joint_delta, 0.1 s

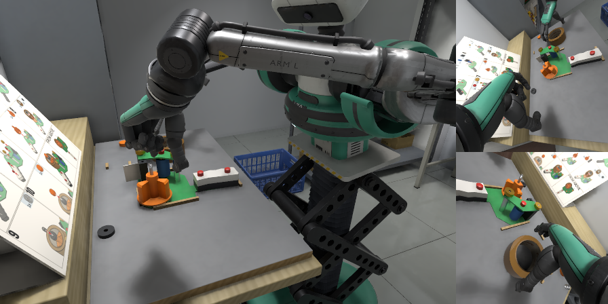R joints 133 80 -127 128 83 -47 16, 452 -215 83, 0 1 -100, 82 57 0, 96, tips 15 -22 117, 21 115 119, 4 116 119, -13 117 116, -28 114 95. L joints 129 59 -108 94 128 -66 -40, 526 199 213, 1 -1 -100, -35 94 -1, 37, tips 15 -11 113, 15 -83 114, 7 -44 74, -10 -40 66, -21 -39 60. Torso joints 211. Base. Camera 587 643 440, -33 -84 -43, -93 36 -1

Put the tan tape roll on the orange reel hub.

R491501496499490509501500t500500500i500501500m500500500r500500500l500500500 L500500500500500500500499t499500500i500500500m500500500r500500500l501500500 B500500500
